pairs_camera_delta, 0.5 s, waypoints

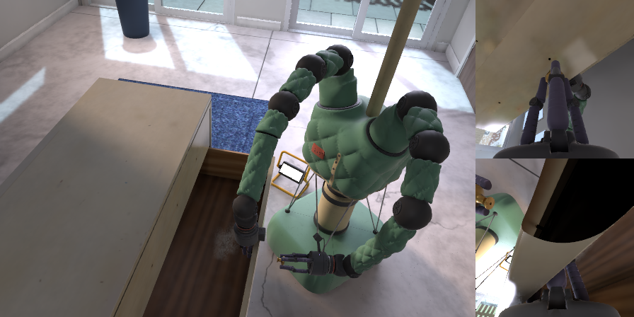R 36 332 1336, 6 75 66, -66 53 -54, 11. L 162 359 1325, -100 -8 -1, -3 52 -85, 30. Camera 1692, 5 -73 -68

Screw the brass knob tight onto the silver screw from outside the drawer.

R: position x=-8 y=-1 z=+0 rotation rx=+0.0 ry=+0.1 rz=-0.1 grip=+6 | L: position x=+0 y=+0 z=+0 grip=-30
